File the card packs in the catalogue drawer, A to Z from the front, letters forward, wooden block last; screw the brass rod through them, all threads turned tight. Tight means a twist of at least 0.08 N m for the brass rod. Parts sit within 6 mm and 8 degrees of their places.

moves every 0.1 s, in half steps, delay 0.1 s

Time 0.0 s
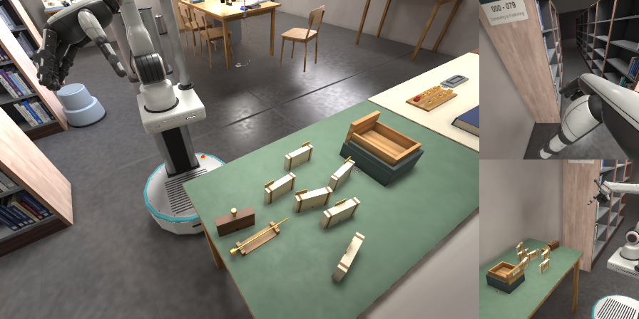C544 R405551382517573434405495470136t521485675i530648677m506649678r482650673l460647646e381515532

hold
Ri499500500m500498500
Ri497500500m500473498r500485502l500497502
Ri494500500m501437479r501441491l502469509
Ri493500499m502424446r502417458l509424494
Rm503448440r503432425l510415454
Rm502480459r502471437l506449436
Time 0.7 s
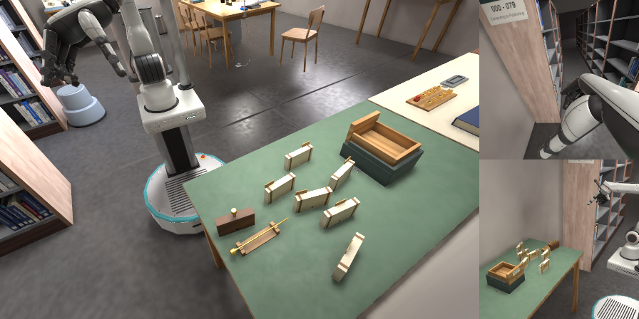C544 R405551382517573434405496470109t521484675i524647677m507582652r483586659l464605654e381515532

Rm501496485l501487453
Rm500499491l500502483
Rr501500497l501500495
R501500499l501500497
R505498494500496503500l501500497
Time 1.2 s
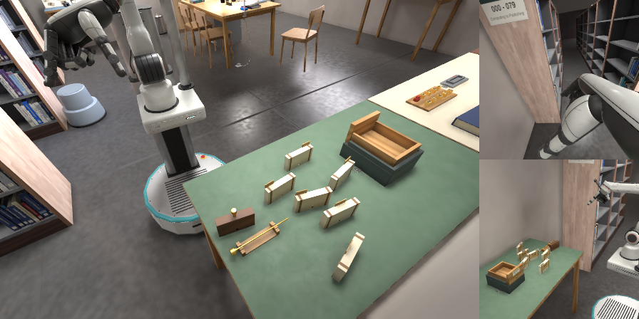C544 R405551382517573434405495470097t521484675i522643678m509562607r486557595l469554589e381515532

R515498487500492506500
R525496479500486511500l500501498
R537496472499478516500
R548494466499474518500
R559494460499470521500
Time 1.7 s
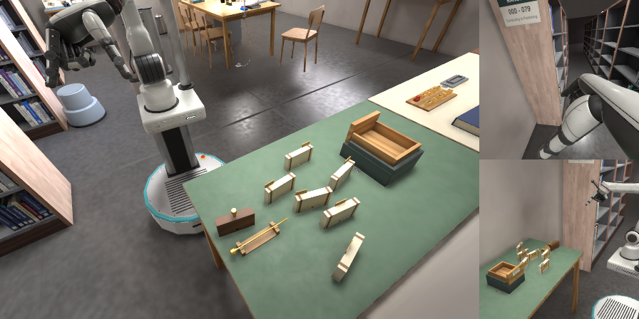C544 R412551377518575437410486458097t521484675i522643678m509562606r486557594l470555585e383513526

R575496455500462527500
R587500453498456531500
R600504454496452534500
R614508456494448536500
R623512462494446538500
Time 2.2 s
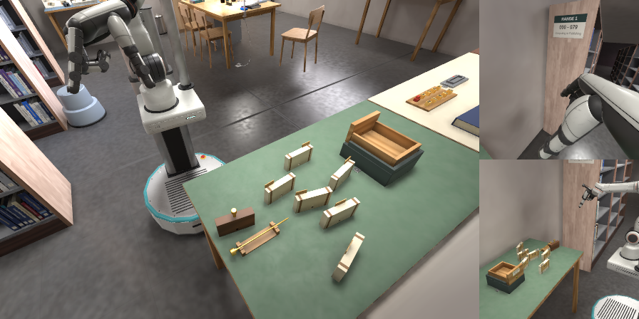C544 R432551366518580443436466432097t521484675i522643678m509562606r486557594l470555585e386509516

R636518468493440540500
R648526476492436541500
R654534487490434543500
R658544500487432543500
R662552511485430543500
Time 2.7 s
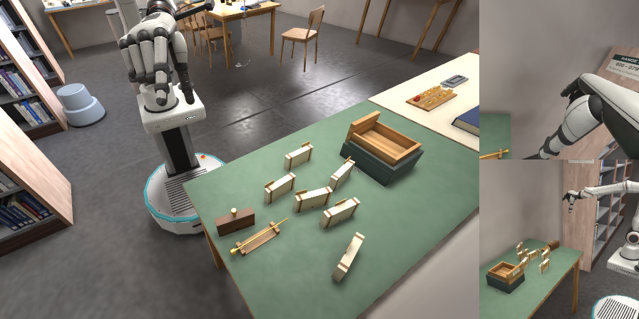C544 R469558358514585449498448414097t521484675i522643678m509562606r486557594l470555585e394506501

R658558524486430542500
R657566540484428540500
R651570553483426539500
R644576563482426537500
R633576572483428533500
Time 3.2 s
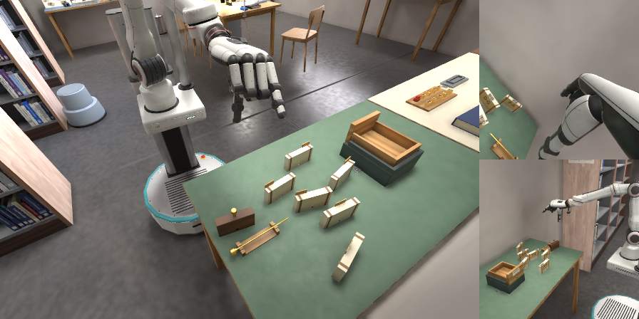C544 R513576365511583445569454444097t521484675i522643678m509562606r486557594l470555585e408508486

R623578579483428530500
R609574585484430526500
R598572588485432525500
R581570586487438520500
R567572587488442519500
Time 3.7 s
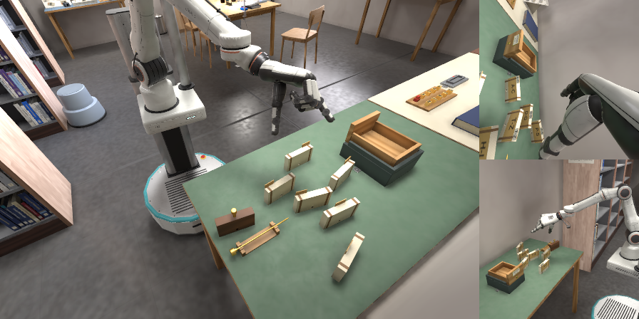C544 R545598386522578442597477505097t521484675i522643678m509562606r486557594l470555585e423513476

R557568583489446515500
R544560576492452512500
R532554568493458510500
R525544559495464509500
R519536547495472506500
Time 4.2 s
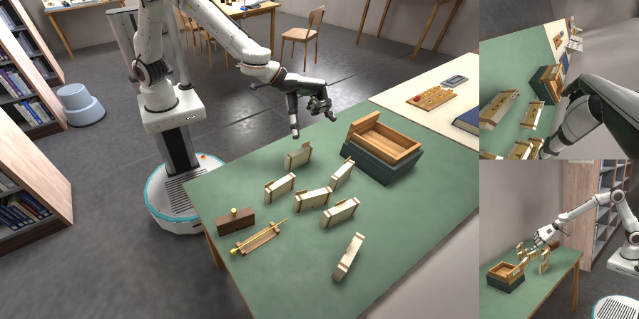C544 R561616407536577447586495550097t521484675i522643678m509562606r486557594l470555585e434518472

R511528535497478503500
R505516524499486501500
R500506511501494501500
hold
hold
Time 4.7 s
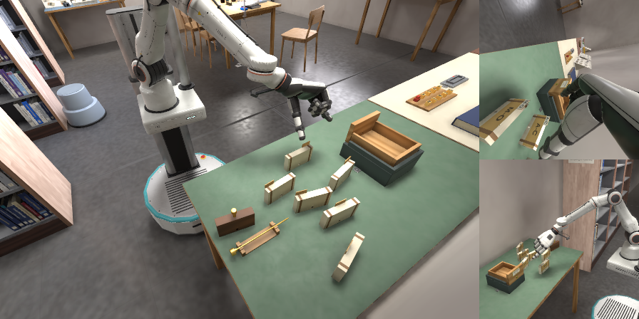C544 R565623416541576451576500564097t521484675i522643678m509562606r486557594l470555585e439521471

hold
hold
R496496502
R494494503
hold
hold
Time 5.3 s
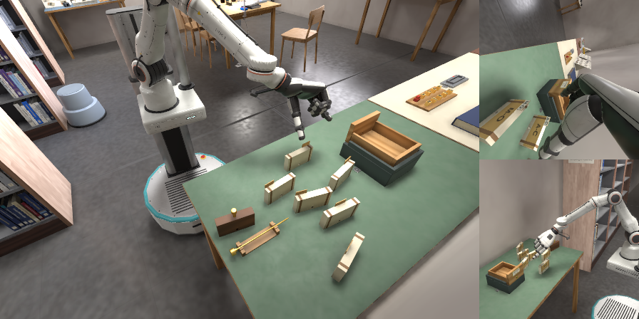C544 R564623416541577451576500565097t521484675i522643678m509562606r486557594l470555585e438521471

hold
R497484500
R497472500
R497470500
R499482501
R499490501
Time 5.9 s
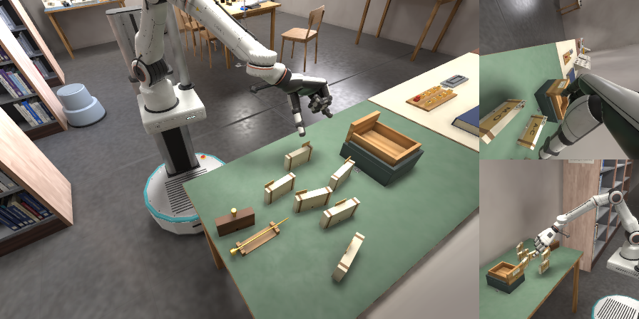C544 R564619416541577451576500565097t521484675i522643678m509562606r486557594l470555585e437519472

hold
hold
hold
B502502500
B508510500
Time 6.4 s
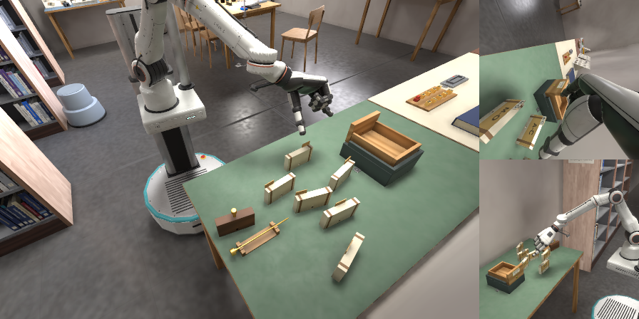C544 R565618416541577451576500565097t521484675i522643678m509562606r486557594l470555585e437519472

B516520500
B525530500
B531538500
B536544499
B539547499
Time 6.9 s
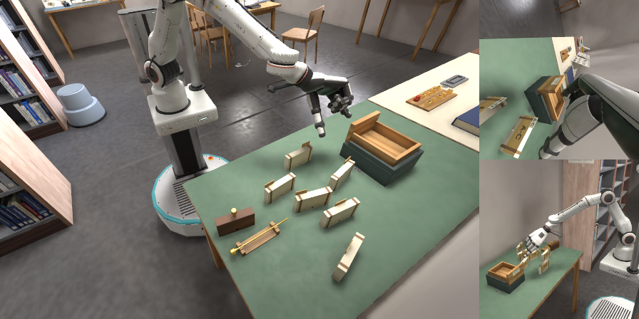C544 R583618411541577451576500565097t521484675i522643678m509562606r486557594l470555585e452519468

B540548500
B537545500
B533541500
B529535500
B522526500
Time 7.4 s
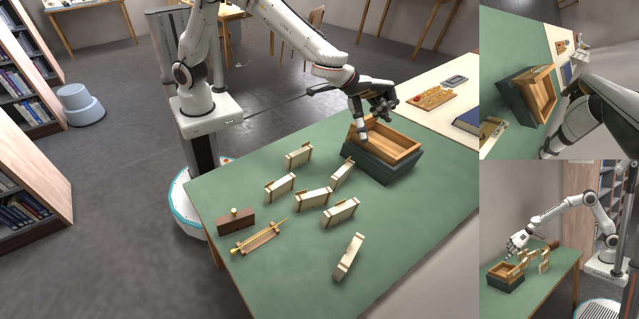C544 R613618402541577451577500564097t521484675i522643678m509562606r486557594l470555585e483519459

B513516499
hold
hold
hold
hold
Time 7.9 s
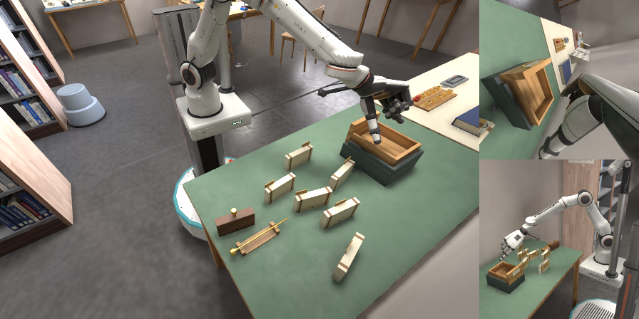C544 R620617400541577451577500564097t521484675i522643678m509562606r486557594l470555585e492519456

R499500499501500501500
R486502495506500505500
R473508488513500509500
R461516480519500515500
R452520475523498519500
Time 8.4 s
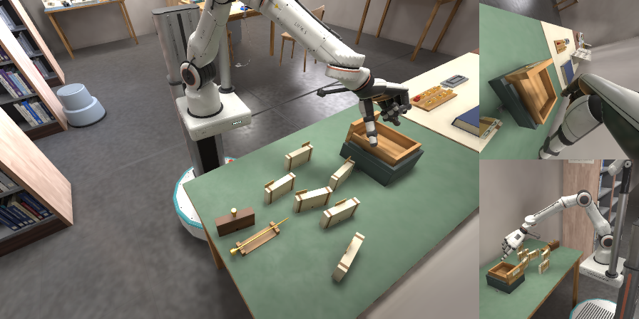C544 R616620398537582456577500564097t521484675i522643678m509562606r486557594l470555585e492520455

R448522474523498522500
R447524472525500523500
R447526472526500525500
R448526471526500522500
R449526472526500522500
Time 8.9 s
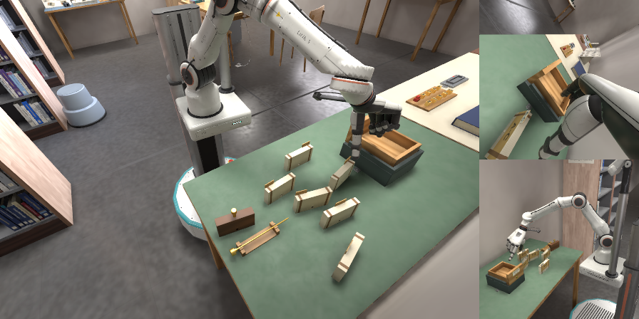C544 R602627392520595477576500565097t521484675i522643678m509562606r486557594l470555585e495525445

R448526474525500523500
R454528476522500520500
R461528480518500516500
R476528488512500511500
R490524496506500505500
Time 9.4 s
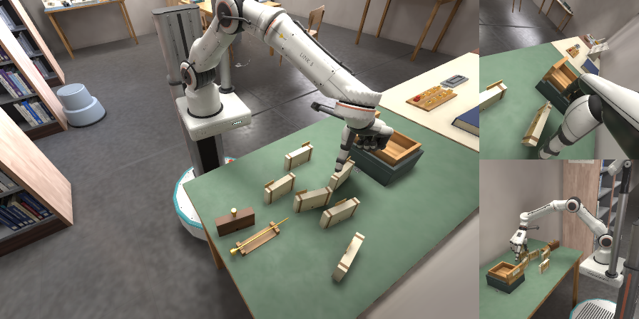C544 R589635387503600497575500566097t521484675i522643678m509562606r486557594l470555585e498535434

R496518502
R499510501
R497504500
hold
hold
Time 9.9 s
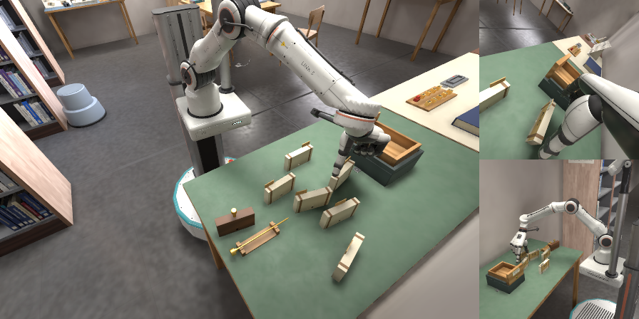C544 R589639386501600498575500566097t521484675i522643678m509562606r486557594l470555585e500538432

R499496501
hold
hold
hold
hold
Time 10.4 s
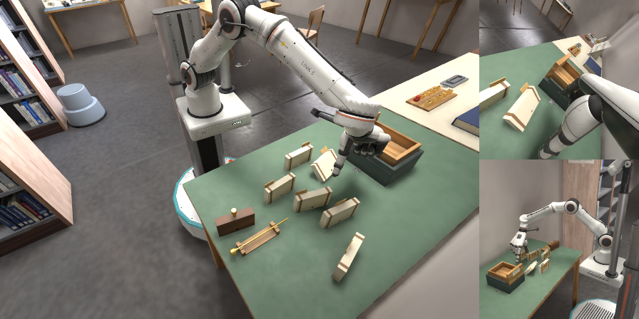C544 R589639386501600498575500566097t521484675i522643678m509562606r486557594l470555585e500538432

hold
R486502515
R474508531500498500500
R459514550
R451518561
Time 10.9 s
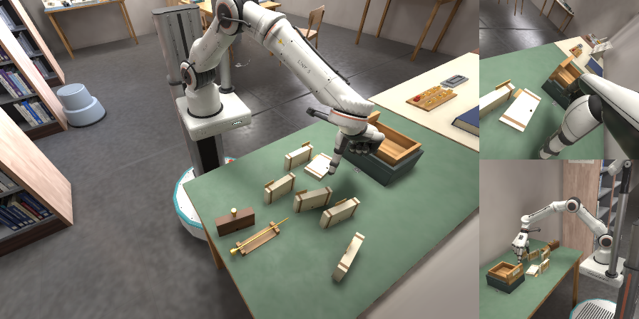C544 R586641391502600498575500566097t521484675i522643678m509562606r486557594l470555585e498535433

R447520566499498499500
R446520567
R450518560500498500500
R458514551501498501500
R469510537
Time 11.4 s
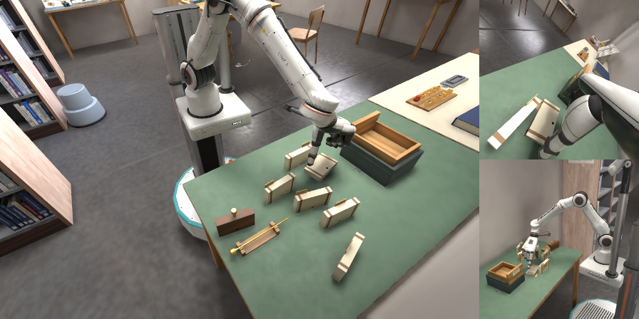C544 R572647409502600497574500567097t521484675i522643678m509562606r486557594l470555585e490523444

R481504521
R492500509
hold
hold
hold
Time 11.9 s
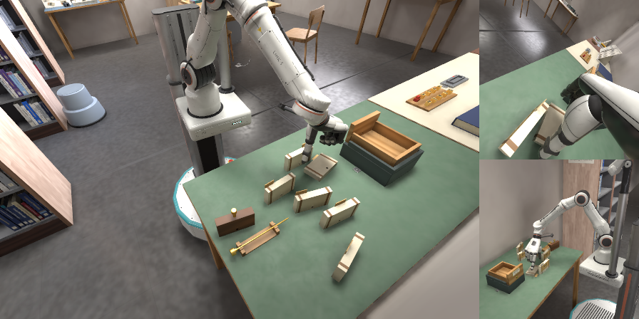C544 R570648411502600498574500567097t521484675i522643678m509562606r486557594l470555585e489522445

R496512502
R497530500
R499544501
R499548501
R497546503
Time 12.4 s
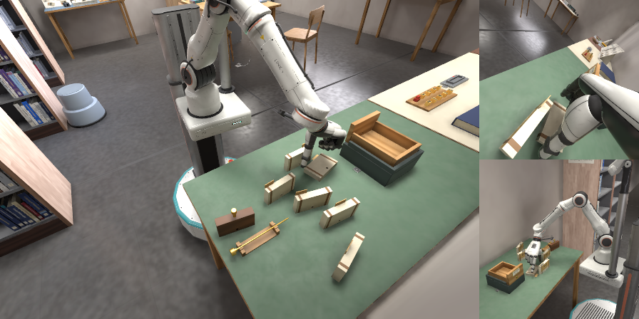C544 R570657412502600498574500567097t521484675i522643678m509562606r486557594l470555585e492525442

R497538500
R497528500
R497522500t500503501i500499500
R497516500t500505501i500497500
R497512503t500504501
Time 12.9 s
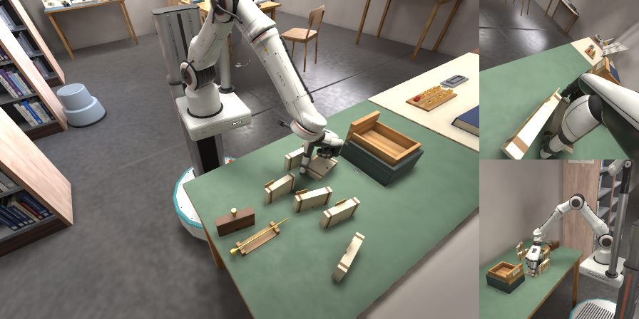C544 R570665411502600498574500567094t522486676i522640679m509562606r486557594l470555585e495528439

Rt500504500i500506498
Rt500506502i500502500m500500498r499501498l501500498
Rm500500495r500500496l501501496
Ri500499500r500500496
R497498500t500504501m500500495r500500496l500501497
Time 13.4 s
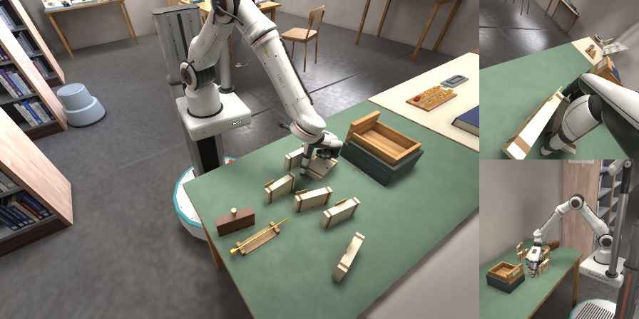C544 R570666412502600498574500567089t521490677i522640679m509562602r486557590l470556582e495529439

Rm500500496r500501497l500501497
Rr500501497
hold
Rm500500499r499501499
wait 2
R500492500
R501486499
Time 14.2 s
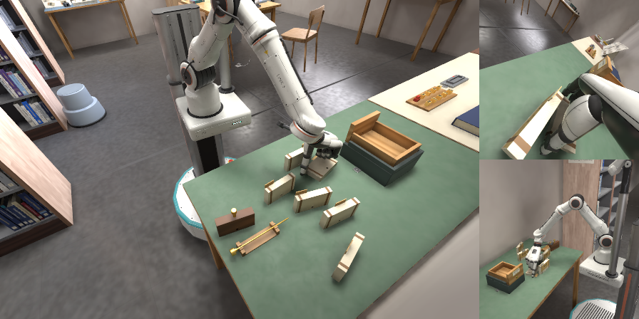C544 R569666411502600498574500567088t522491677i522639679m509562597r486558587l470557579e495529439

R503478497
R503474494
R507470490t500502500l501500499
R511470485
R512472484500498500500
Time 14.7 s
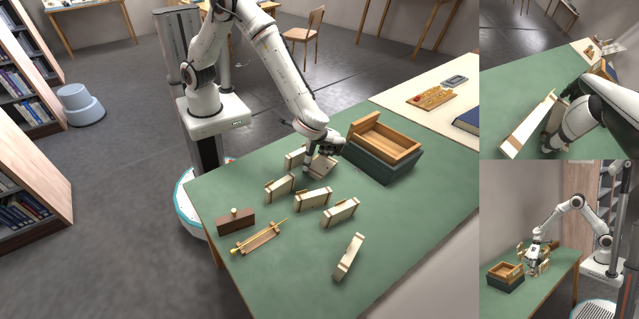C544 R571660410502600498574500567085t522494678i522638679m509562597r486558586l470557578e494528440

R516472480t500498499i500502499m500500509r500499507l500498507
R519476479t500502499i500499499
R520480478m500500506
R520484478t500504500i500497500
R516488480t500505500i500496500
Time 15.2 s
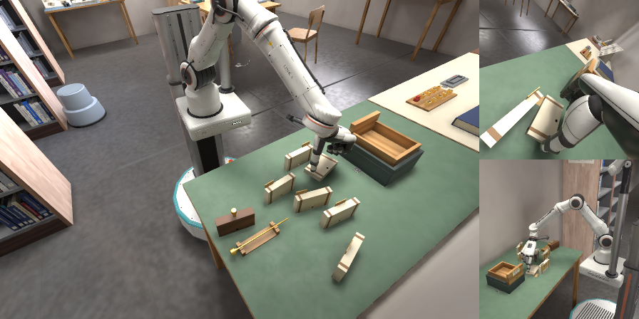C544 R576654404502600498573500568082t522496677i522637678m509562605r486557593l469555585e495529438

R508494488t500505500i500496500
Rt499504500i499496500
Rt499504500i499496500
Rt500504500i500496500
Rt500504500i500497500
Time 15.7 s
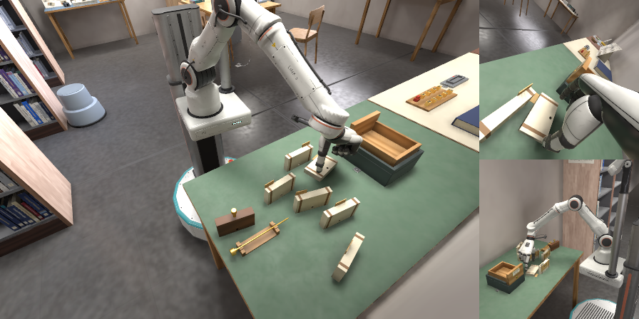C544 R579653401502600498573500568073t521502677i521631678m509562605r486557593l469555585e496531437

Rt500504500i500497500
Rt500504500i500496500
Rt500504500
Rt500504500i500496500
Rt500504500i500496500
Rt500498500i500501500
R492500506t500491500i500508500
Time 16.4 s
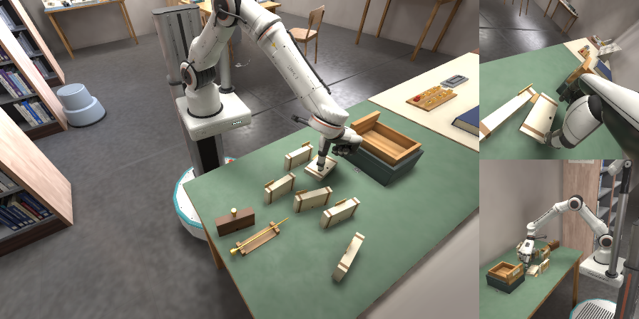C544 R579653401502600498573500568059t521511677i521622678m509562605r486557593l469555585e496531437

R482502516t500485500i500514500
R475504524t500483500i500516500
R473504526500498500500t500485499i500516498
R471504528t500489498i500510497
R471506528
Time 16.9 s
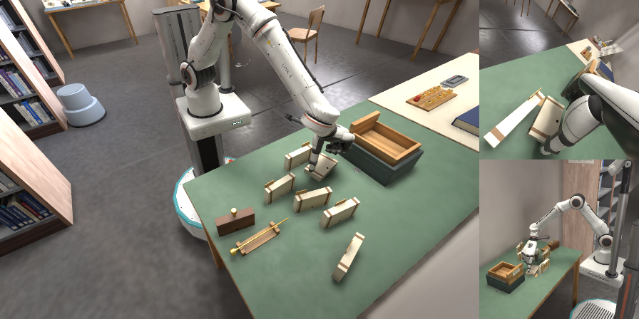C544 R573655407502600498573500569094t521488676i521644678m509562605r486557593l469555585e494527440

R475504524
R484502518
R490500510499498499500
hold
hold
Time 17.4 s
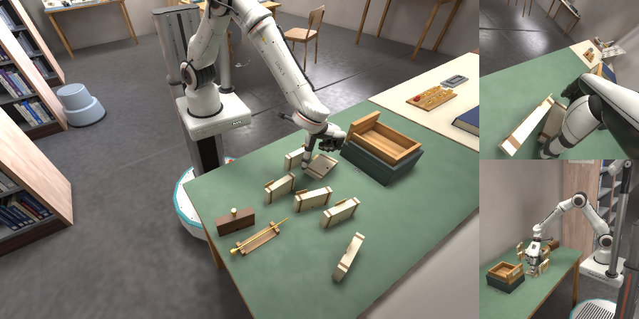C544 R570656411503600497572500569096t521485675i521642678m509562605r486557593l469555585e492525442

hold
R497498500
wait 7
R497508500
R497520500
R499526501
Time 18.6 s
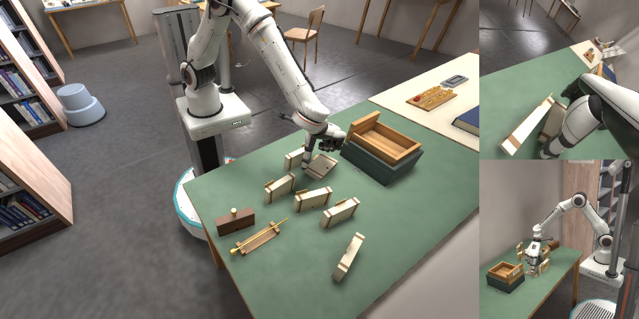C544 R570656411502600497572500569096t521485675i521642678m509562605r486557593l469555585e492525442

R499526501
R496528502
R496526502t500509502i500501500
R497518500t500511502i500498500
R499510501i500502499
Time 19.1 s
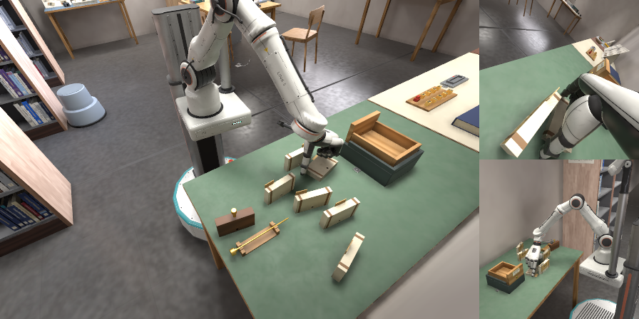C544 R570664411502600497572500569094t521487675i521642678m509562605r486557593l469555585e495529439

R497504500t500505500
Rt500501500i500498501
Rt500502501i500494502m500500497r500500497l501501497
Rm500499495r500500496l501501496
Rt500504501i500494501r500500496
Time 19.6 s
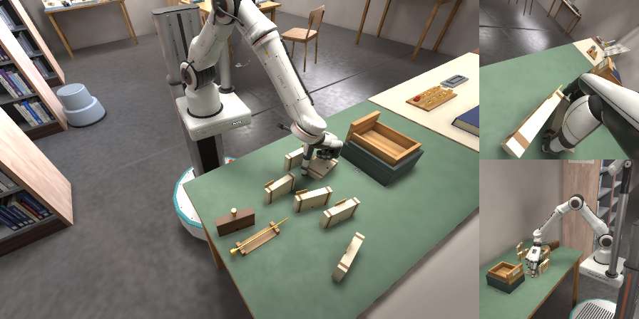C544 R570666411502600497572500569086t521495677i521643678m509562605r486557593l469555584e496530438

Rm500500496r500501496l500501497
Ri500496500m500501497l500501497
R499498501m500501497
Rr500501499
hold
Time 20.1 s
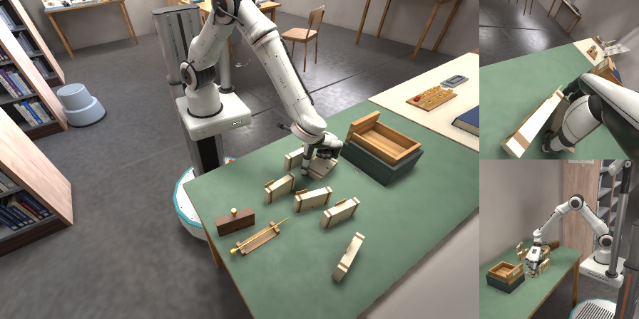C544 R570666411502600497572501569084t521495677i521640678m509562598r486558587l469557579e496530438

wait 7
R500494500
R501490499
R504484496501500499500
R508478494
R510472490
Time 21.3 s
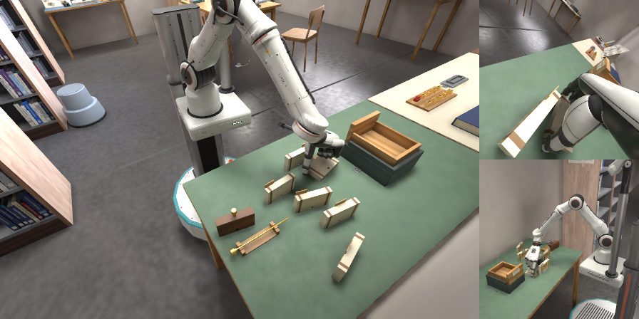C544 R571664410503600497572500569084t521495677i521640678m509562597r486559586l469557578e495529438

R511468488
R514466485
R515468484
R518472478
R519476477
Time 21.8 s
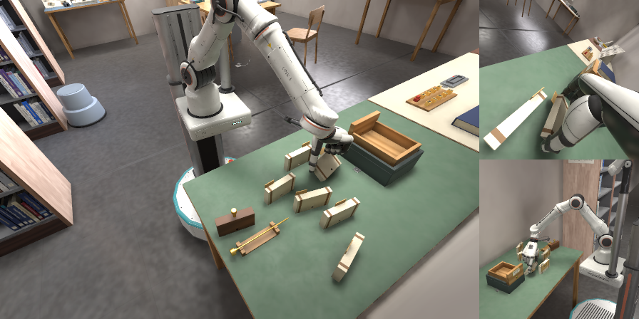C544 R575656406503600497572500569084t521495677i521640678m509562597r486559586l469557578e495529439

R522480477
R520486478
R519492479
R516494480
R512496484
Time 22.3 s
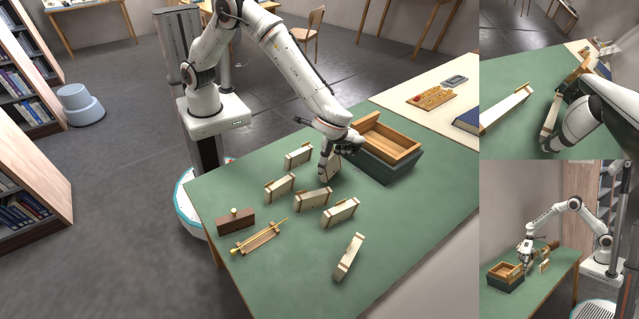C544 R581653400502600498572500569084t521495677i521640678m509562597r486559586l469557578e497532436

R507498490
R504498496
hold
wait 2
R499500499
R501502499
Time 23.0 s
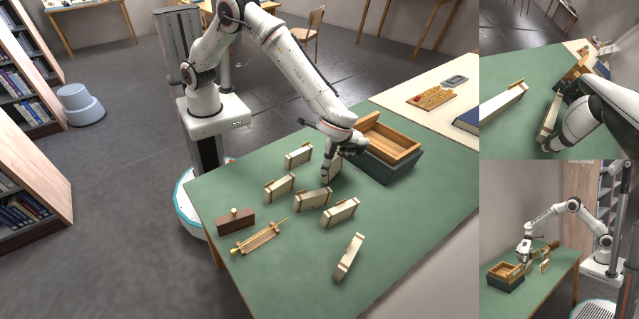C544 R583653398503600498572500569084t521495677i521640678m509562597r486559586l469557578e499535435

R504502496
R505502494
R507502493
R507502493
R505502494
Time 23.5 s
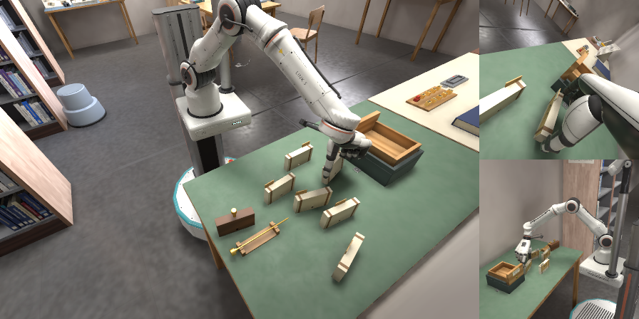C544 R585653396503600498572500569084t521495677i521639678m509562597r486559586l469557578e500536434

R501502496
hold
hold
hold
R499500501t500501500i500499501
Rt501500500i500499500
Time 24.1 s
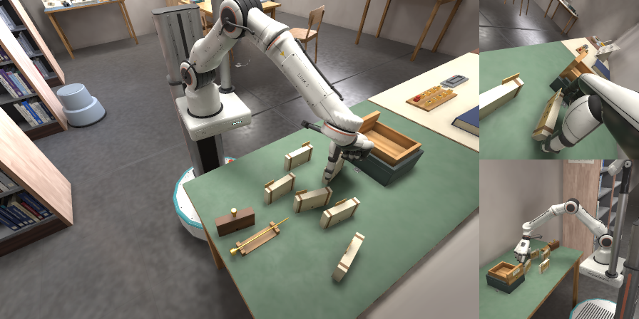C544 R586654395503600498572500569084t521496677i521640678m509562597r486559586l469557578e501537433

Rt500499500i500501500
Rt500499500
Rt500498500i500503500
Rt500497500i500502500
Rt501492499i501507498m500500503r500499503l500499502
Ri501506498m500500506r500498504l500500502
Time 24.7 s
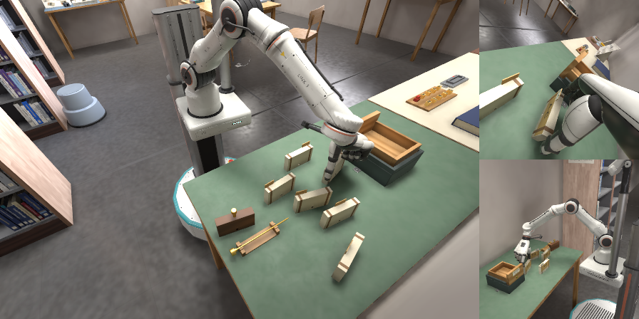C544 R586654395503600498572500569091t521491677i520645677m509562597r486559587l469557578e501538433

Rm500500506r500498504l500500502
Rt500498499i500501500m500500504r500500503l501500502
Ri500499501m500500502r500500503l501500502
Rt500499500m500500502l500500502
Rl500499502
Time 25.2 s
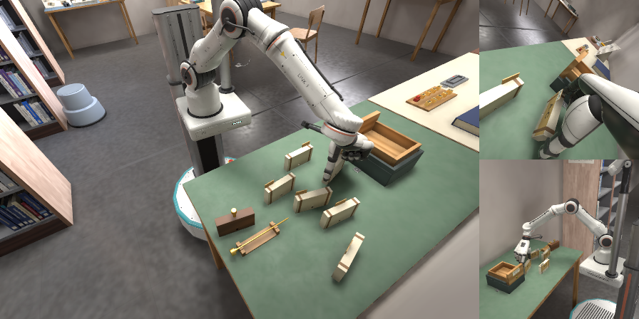C544 R586654395503600498572500569099t522484675i521648676m509562605r486557593l469557583e501538433

Rr500500501
Rl501499501
Rl501500501
hold
hold
Ri500502499
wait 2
Ri500504499
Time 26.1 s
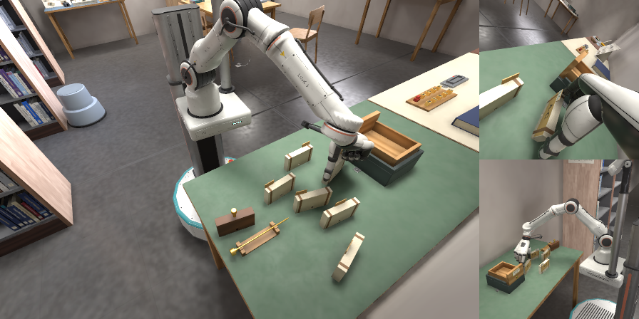C544 R586654395503600498572500569098t522484675i521646677m509562606r486557594l470556585e501538433

Ri500505498
Ri500504499
Ri501500500
Ri500499501
hold
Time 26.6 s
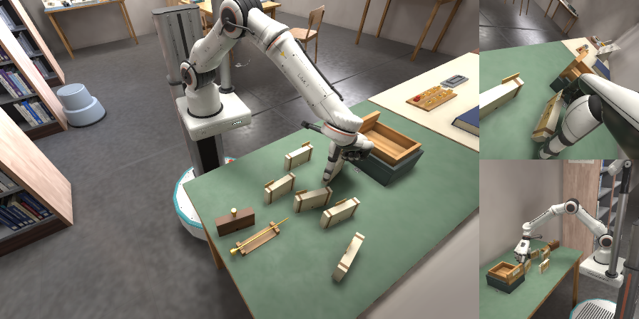C544 R586654395503600498572500569100t522484675i522649676m509562606r486557594l470556585e501538433

hold
hold
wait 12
R494496503
R490494505501498501500t500507501i500497501
R490492505t500510501i500495501
